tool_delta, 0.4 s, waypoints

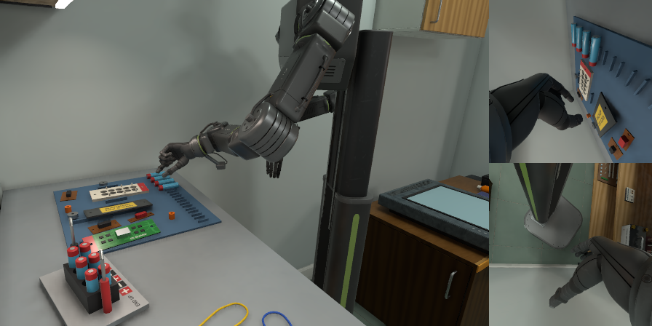R 147 421 1276, 2 80 60, -6 60 -80, 81, tips 13 -10 103, 18 89 104, 3 90 105, -11 90 102, -24 88 86. L -226 328 900, -65 56 -51, 62 0 -79, 16, tips 12 -19 104, 13 -59 105, 6 -37 63, -8 -34 56, -18 -33 50. Base. Camera 1285, 1 31 95, 100 -3 0

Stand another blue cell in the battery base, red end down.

R500500500500500500500t500500500 L577428457508502506499t500500500i500500500m500500499r500500500l500500500 B500500500
